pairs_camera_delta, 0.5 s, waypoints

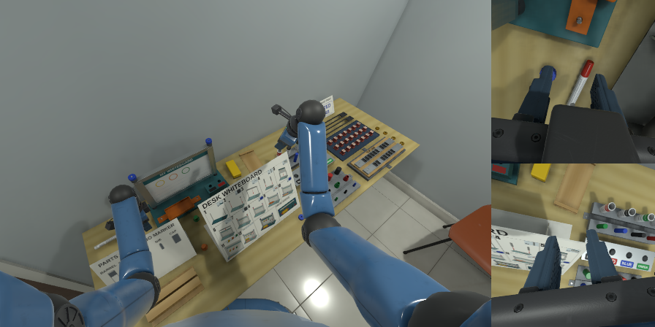R 136 -79 790, -20 26 94, 52 -79 33, 33. L -421 248 874, -4 63 78, 65 61 -46, 48. Base. Head 0 52. Camera 918, 0 -62 -78

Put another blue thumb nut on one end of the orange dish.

R: position x=+0 y=+0 z=+0 | L: position x=-52 y=-13 z=-8 rotation rx=+0.5 ry=+4.4 rz=+2.2 | base forward=+0 left=+0 turn_left=+0.0 | head pan=+0.1 tilt=+0.1
